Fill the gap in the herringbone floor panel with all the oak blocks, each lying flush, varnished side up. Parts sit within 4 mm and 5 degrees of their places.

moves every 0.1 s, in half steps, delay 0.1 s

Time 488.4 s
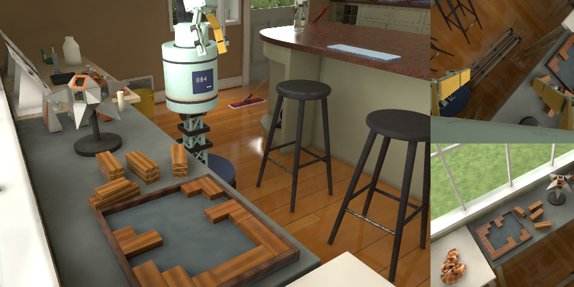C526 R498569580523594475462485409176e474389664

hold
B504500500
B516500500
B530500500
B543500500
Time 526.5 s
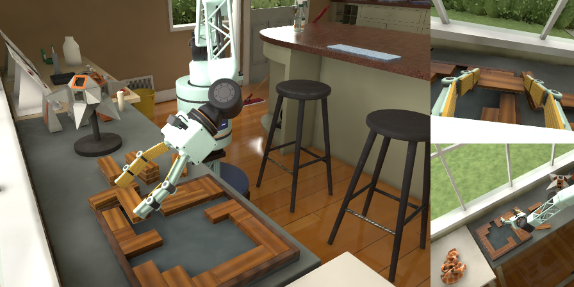C526 R447623432430558459449499586133e499494555

R505512484
R499512497
R497510501
hold
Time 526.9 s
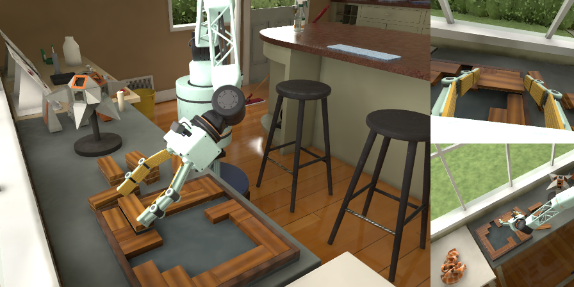C526 R448626429430557457448500585133e500498553

R499502502
hold
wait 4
R502504501
R502506501
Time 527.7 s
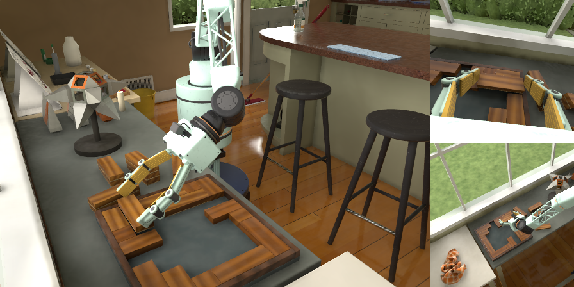C526 R448627429430557457448500585133e500499553

R500508500
R500508500
R500508500
R500508500
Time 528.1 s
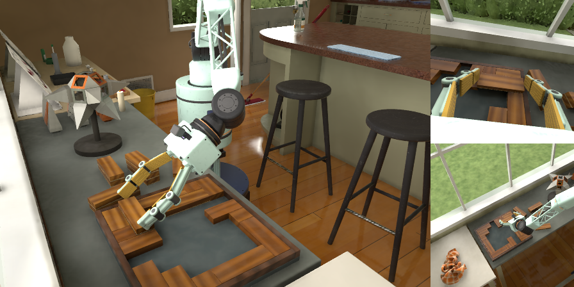C526 R448628429430557457448500585133e500500552

R498510499
R498510499
R500506500
R500504500500500500510
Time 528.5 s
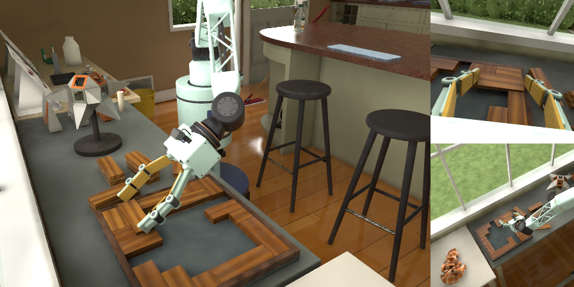C526 R448631429430557457448500585133e500501551

R500502500501500498506
R500502500
hold
hold
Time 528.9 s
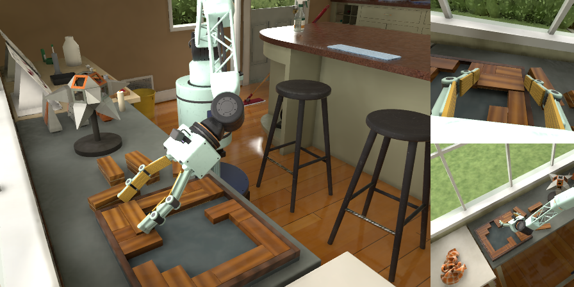C526 R448631429430558457448500585133e500501551

hold
hold
hold
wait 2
R499484504
